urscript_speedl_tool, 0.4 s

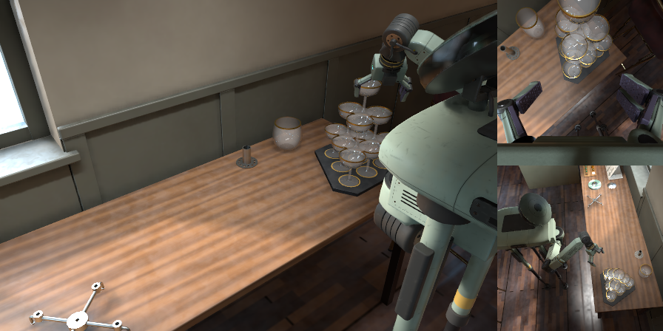R 381 514 1161, 4 89 46, 100 0 -9, 120. Base. Camera 900, -1 55 84, 100 1 0

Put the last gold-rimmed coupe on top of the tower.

halt
